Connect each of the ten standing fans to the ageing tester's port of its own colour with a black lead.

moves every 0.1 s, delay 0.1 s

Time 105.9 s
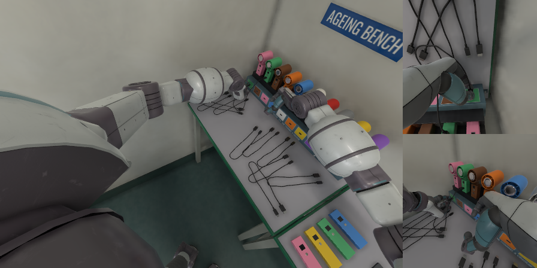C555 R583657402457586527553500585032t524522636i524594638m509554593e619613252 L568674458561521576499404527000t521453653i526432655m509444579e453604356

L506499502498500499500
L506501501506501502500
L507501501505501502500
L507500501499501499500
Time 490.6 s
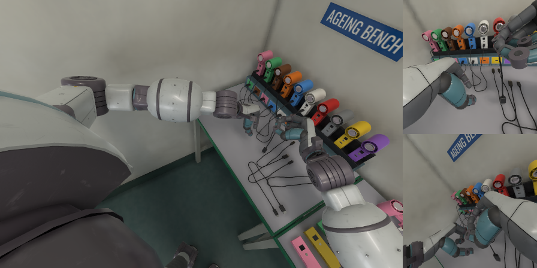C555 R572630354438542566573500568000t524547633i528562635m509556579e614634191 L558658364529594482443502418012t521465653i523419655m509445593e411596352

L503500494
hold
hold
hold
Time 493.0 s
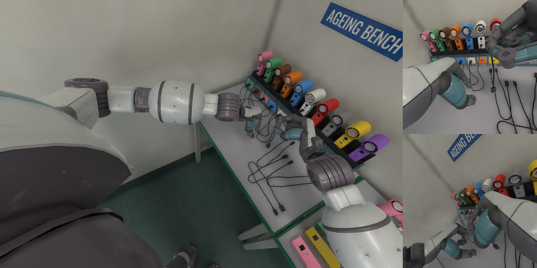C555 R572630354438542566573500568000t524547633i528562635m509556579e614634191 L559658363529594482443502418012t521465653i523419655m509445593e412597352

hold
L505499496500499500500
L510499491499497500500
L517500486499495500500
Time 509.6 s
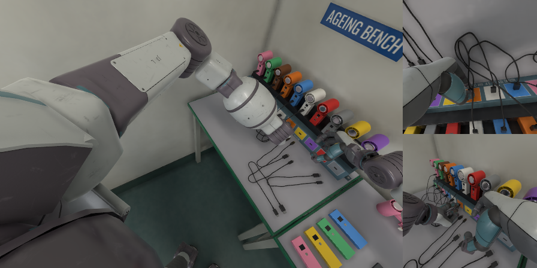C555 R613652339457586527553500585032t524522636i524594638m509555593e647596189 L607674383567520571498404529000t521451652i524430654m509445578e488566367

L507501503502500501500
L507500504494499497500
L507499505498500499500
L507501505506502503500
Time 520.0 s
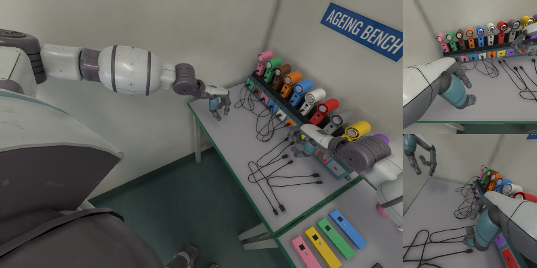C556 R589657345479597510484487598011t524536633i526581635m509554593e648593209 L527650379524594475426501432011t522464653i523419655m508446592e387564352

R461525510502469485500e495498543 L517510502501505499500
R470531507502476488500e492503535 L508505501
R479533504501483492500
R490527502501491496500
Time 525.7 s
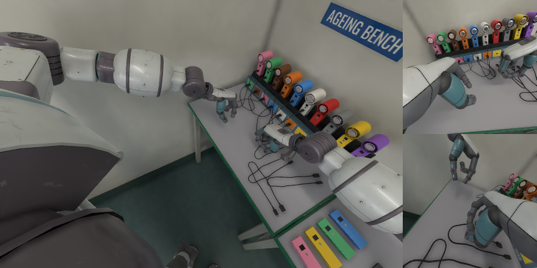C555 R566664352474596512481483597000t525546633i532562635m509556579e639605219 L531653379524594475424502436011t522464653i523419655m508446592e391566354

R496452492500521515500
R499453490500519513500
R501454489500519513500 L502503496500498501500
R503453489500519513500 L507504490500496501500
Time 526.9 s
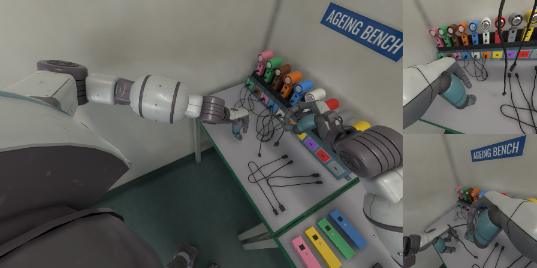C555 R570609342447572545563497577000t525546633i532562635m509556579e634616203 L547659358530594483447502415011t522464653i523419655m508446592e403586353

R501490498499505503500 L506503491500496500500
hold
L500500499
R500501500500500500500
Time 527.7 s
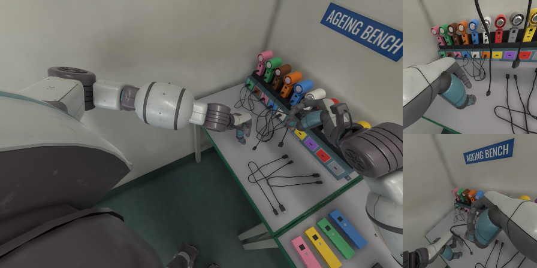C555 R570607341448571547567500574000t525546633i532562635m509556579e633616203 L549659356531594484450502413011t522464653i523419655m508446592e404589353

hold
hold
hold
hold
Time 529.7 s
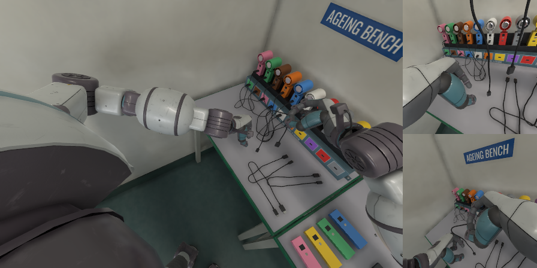C555 R570607341448571547567500574000t525546633i532562635m509556579e633616203 L550658351538592487465501406011t522464653i523419655m508446592e406595350

L521506480498486497500e529530494
L523512485499491498500e529526495
L520515490
L514513494
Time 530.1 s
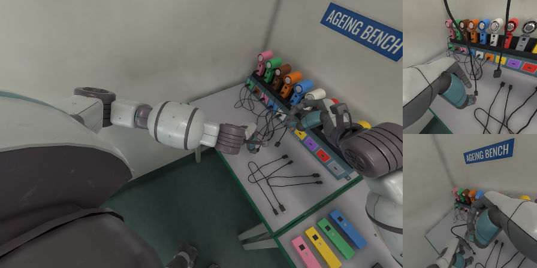C555 R570607341448571547567500574000t525546633i532562635m509556579e633616203 L558661345542590490478500402011t522464653i523419655m508446592e414604348

L508509496
L502505495
L498502493
L497500493
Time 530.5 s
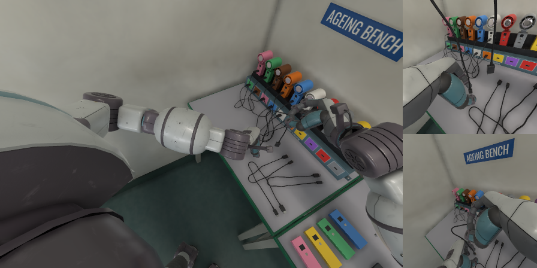C555 R570607341448571547567500574000t525546633i532562635m509556579e633616203 L560664342542590491478500402011t522464653i523419655m508446592e419608347

L497500493
hold
hold
hold
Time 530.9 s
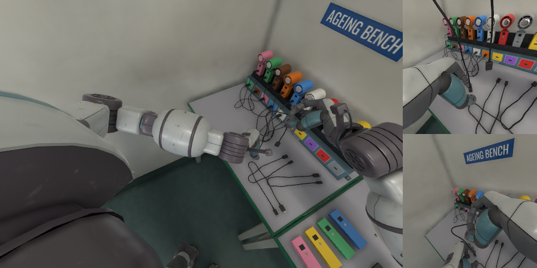C555 R570607341448571547567500574000t525546633i532562635m509556579e633616203 L560664341542590491478500402011t522464653i523419655m508446592e418609346

hold
hold
L500499501500501499500t500497500i501504500
L500499503499501499500t500495500i501506500
L500499504499501498500t500495500i501506500
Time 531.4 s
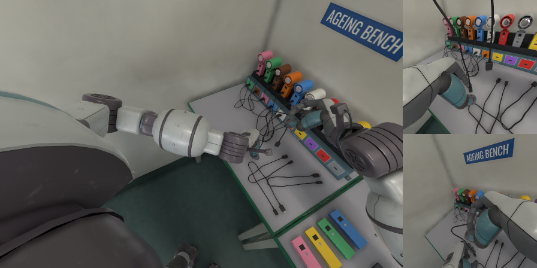C555 R570607341448571547567500574000t525546633i532562635m509556579e633616203 L560664341543590490478500403009t522462653i524422655m508446592e418608346

L501500504499502498500t500495500i501506500
L501500504499502498500t500496500i501506500
L501499504499501498500t499496500i500506500
Lt499496500i500506500
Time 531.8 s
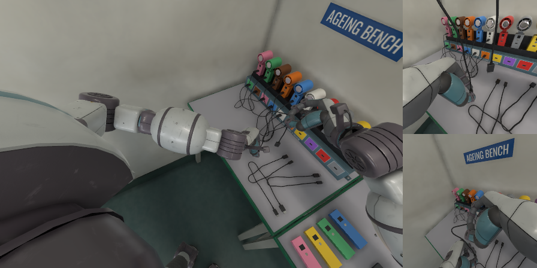C555 R570607341448571547567500574000t525546633i532562635m509556579e633616203 L560664343545589488476499403000t522457653i525429655m508446592e416607347

Lt500498500
Lt501494498i501507497m500500499
Lt502488496i502512495m501500496
Lt502483494i503516493
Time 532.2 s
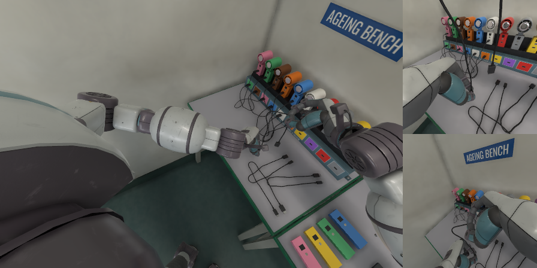C555 R570607341448571547567500574000t525546633i532562635m509556579e633616203 L560664343546588488476499403000t521456654i525432656m508446592e416607347

Lm500500496
Lt502484494i503516494m500500496
R503500498 L502499499501502501500m500500496
R509502491 L506497497504506504500t502484495m500500496
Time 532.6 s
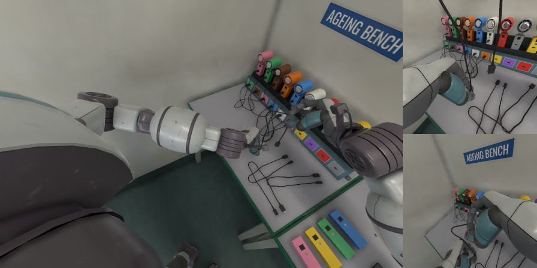C555 R570607341447571547567500574000t525546633i532562635m509556579e633616203 L560664343545588488476499403000t521454653i525433655m509446586e416607347

R517505483 L512493495508511508500e520492513
R524508475 L517490492512516512500m500500496e530488519
R529509472500501501500 L522488489514520515500
R531510470e513474449 L524487487516523518500
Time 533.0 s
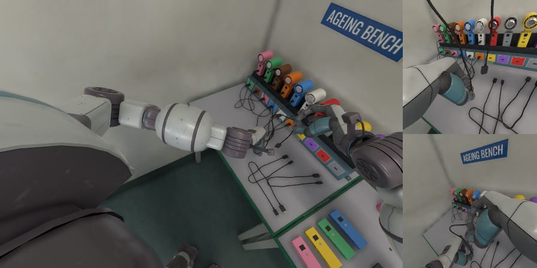C556 R578608334448571547567500574000t525546633i532562635m509556579e637611188 L565661340532594492459507409000t521454653i525433655m509446581e427603353

R531510470e512470448 L526486486517525519500m500499498
R531511471e510467449 L526486487518526519500
R531513471500501500500e508466452 L526489486518526520500
R532512471 L525489487518526520500
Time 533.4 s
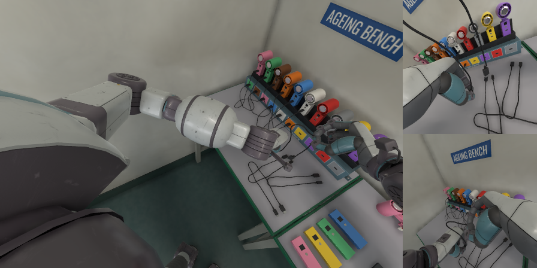C555 R590613322448571548568500574000t525546633i532562635m509556579e642598168 L574656336507599510428512432000t521454653i525432655m509445579e448595361

R531514471 L525490486518526519500
R532514472 L524490488518525519500e555472509
R531514473500501500500 L524491488518525519500e556469506
R532515474 L524492489518525519500e555469503
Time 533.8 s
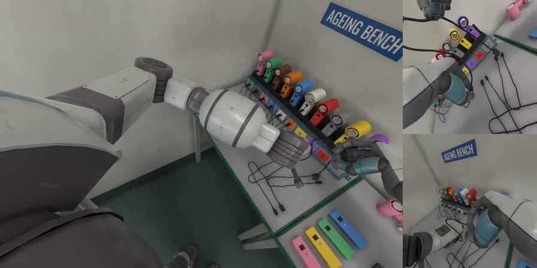C555 R603619311448571548568500573000t525546633i532562635m509556579e644581152 L583652332488592536407502465000t521454653i525432655m509445579e470584365

R532517475500501500500 L522494489518526520500e552470499
R532519475 L521495489518526520500e550470497
R532519477500501500500 L522494490518525519500e548469494
R531522478 L521497492517525519500e546470492
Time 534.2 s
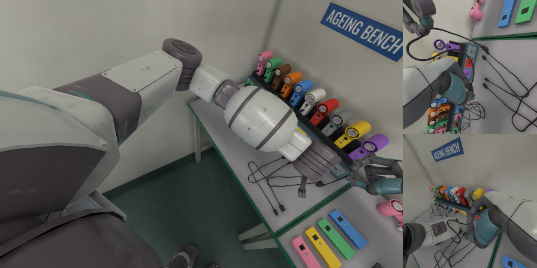C555 R615625302449571549569500572000t525546633i532562635m509556579e645569144 L591649329483577561402483494000t521454653i525432655m509445579e486575364

R531524481500502500500 L520497494517525519500e543470490
R531528484 L519499495517525519500e541471489
R529530489499502500500 L519500496518525519500t503484495m500499500
R526534495499502500500 L518502498518526519500
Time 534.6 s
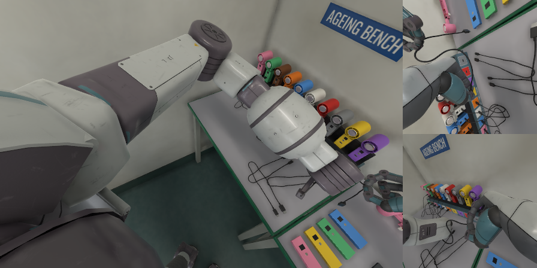C555 R629636293450571550571500571000t525546633i532562635m509556579e645559140 L601647327493552585415452523000t521454653i525432655m509445579e508560359

R523535503 L518503500517526519500e525489487
R517536511500502499500 L517504502517525519500e516502490
R511533516 L516507504517525520500e508516492
R505529518500502500500 L517507506518525519500e505516493
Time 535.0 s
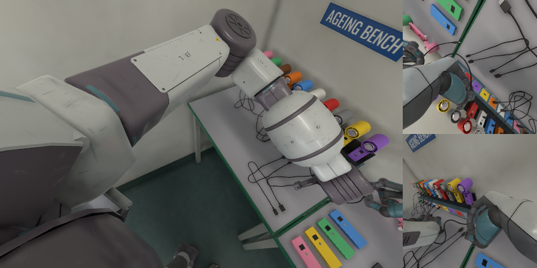C555 R637650295451571551572500569000t525546633i532562635m509556579e643572144 L608648328515530594443425533000t521454653i525432655m509444579e516559355

R503520516 L518505506518526519500e503515494
R500515512 L519506506518526519500e501516495
R499509507 L522508509517524518500e502514495
R499503504 L530508514515521515500e505512493
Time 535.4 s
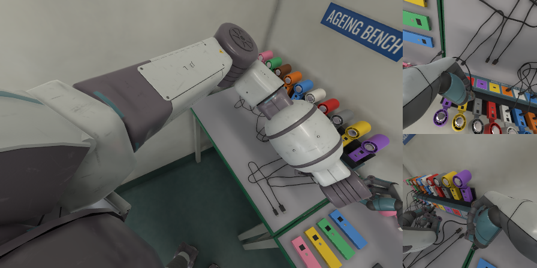C555 R638658301451571552573500568000t525546633i532562635m509556579e642581148 L617650330543515589477406526000t521454653i525432655m509444579e517565352

L535507517512516511500e511506491
L534508517506509507500
L530506514
L522502512
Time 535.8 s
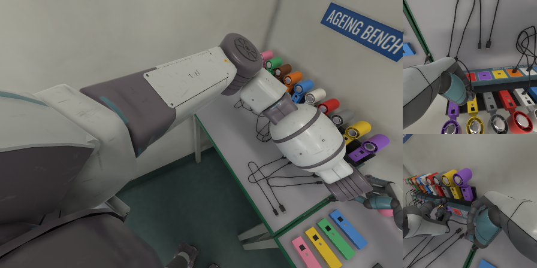C556 R638659302452571552573500568000t525546633i532562635m509556579e642581148 L631653337557510582495401515000t521454653i525432655m509444579e522567348

L513502506
L505500503
hold
L500500500
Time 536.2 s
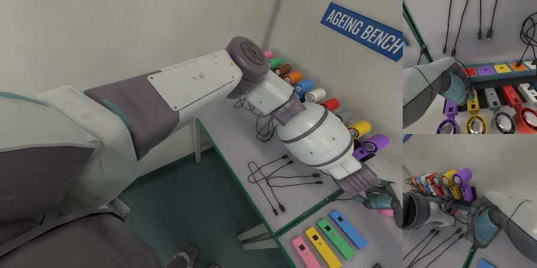C555 R638658302452571552573500568000t525546633i532562635m509556579e642581148 L636653339557510582495401516000t521454653i525432655m509444579e524567347

R500501500
hold
hold
hold
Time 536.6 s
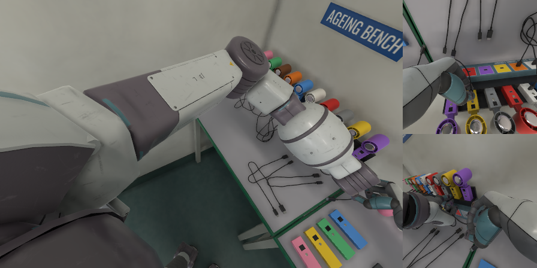C555 R638659302452571552573500568000t525546633i532562635m509556579e642581148 L636653339557510581495401516000t521454653i525432655m509444579e523567347

L500500500499500498500
L501500501499501496500
L501500501499501496500
L502500502499501496500
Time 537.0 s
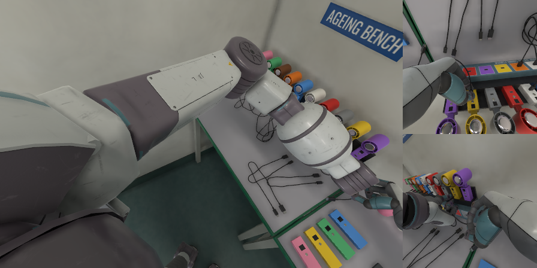C555 R638659302452571552573500568000t525546633i532562635m509556579e642581148 L637653339558509581492402517000t521454653i525432655m509444579e522568348

L503500501
L503500502
L504499501
L503500501
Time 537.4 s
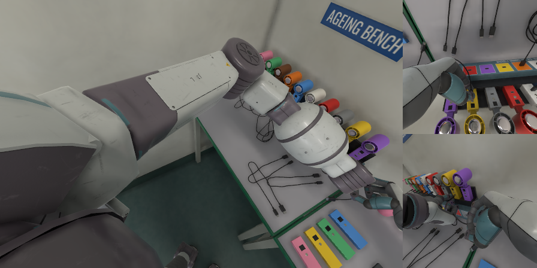C555 R638659302452571552573500568000t525546633i532562635m509556579e642581148 L638653340558508581489402518000t521454653i525432655m509444579e522569348

L503500501
L503500502
L503500502
L503500502
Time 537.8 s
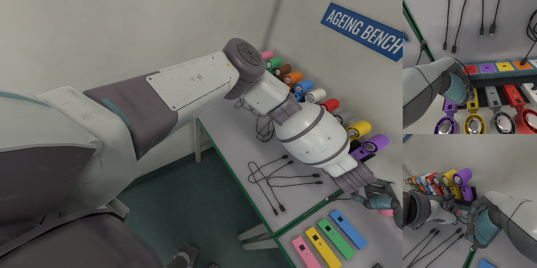C555 R638659302452571552573500568000t525546633i532562635m509556579e642581148 L639653340559508581489402518000t522454653i525432655m509444579e522569348

hold
hold
L503500502503500501500t502481493i503520492
L503500503504500502500t502476491i504525489e502507495
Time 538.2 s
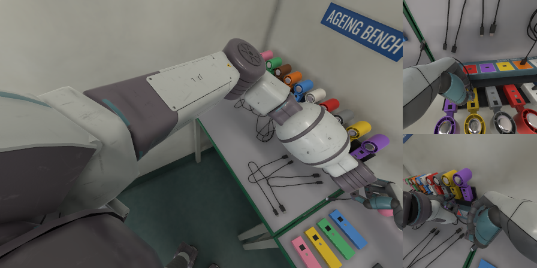C555 R638659302452571552573500568000t525546633i532562635m509556579e642581148 L639653340559508581489402518000t522454653i525432655m509444579e523569348

L503499502499500500500i504526489e492515501
L502499504494500497500e485514506
R500501500 L502500504498500499500t503475491
L503500504505500502500
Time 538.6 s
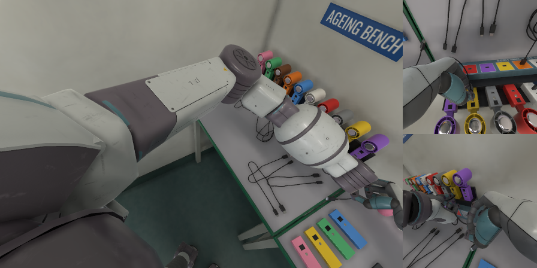C555 R638659302452571552573500568000t525546633i532562635m509556579e642581148 L639653341558509581488403520000t521454653i525433655m509444579e520573348

L504501502502500500500
L504500502496500497500
L504499503499500499500
L503500504505500503500
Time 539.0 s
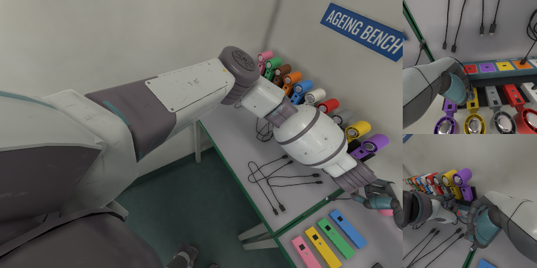C555 R638659302452571552573500568000t525546633i532562635m509556579e642581148 L639653341558509581488403519000t521454653i525433655m509444579e520574349

L504500503501500501500
L505499503495500497500
L504500503499500499500
L503501504506500503500
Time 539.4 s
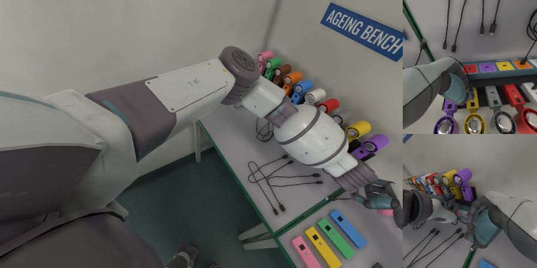C555 R638659302452571552573500568000t525546633i532562635m509556579e642581148 L639653341558509581489403519000t521454653i525433655m509444579e520574348

L504501503504500502500
L504499502499500499500
L503499503497500498500
hold
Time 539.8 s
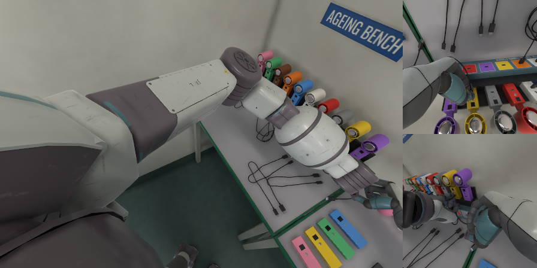C555 R638659302452571552573500568000t525546633i532562635m509556579e642581148 L640653341558508581489402517000t521454653i525433655m509444579e520574348

hold
hold
L503501503503500502500t504471488i506530486
L503501503505500503500t505468486i507533484
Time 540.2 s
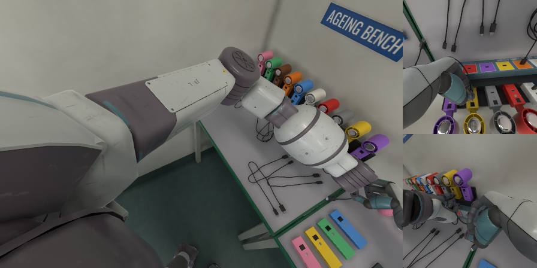C555 R638659302452571552573500568000t525546633i532562635m509556579e642581148 L640653341558508581489402517000t521454653i525433655m509444579e521574347

L503500503499501499500t505467486
L503499504493501495500t505467485
L503500505498500498500i507533483
L503501505506500503500
